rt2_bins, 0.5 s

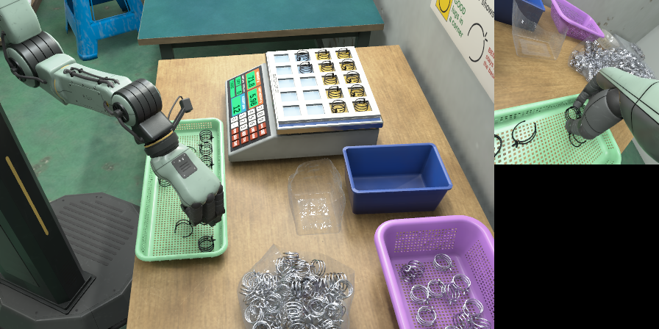R -58 -581 46, 0 0 -100, -32 -95 0, 14, tips 20 32 149, 21 77 150, 9 52 83, -13 49 74. Base. Camera -580 -956 822, 62 33 -71, 43 -90 -4

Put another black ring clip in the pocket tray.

0 192 116 179 128 128 138 255 128 128 128 128 128 128 128 129 126 128 129 125 128 128 128
